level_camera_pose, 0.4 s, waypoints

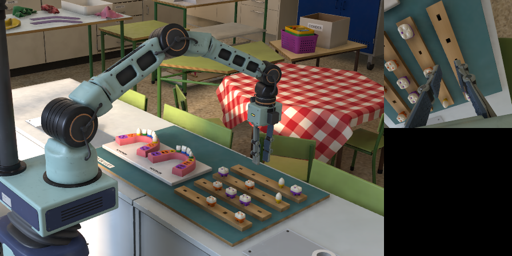R 243 767 1695, 0 100 -1, 83 0 56, 31. Base. Camera 882, 1 37 93, 100 -2 0
R561692674500600499583500556031 B500500500

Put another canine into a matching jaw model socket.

R576696664500600500575500566031
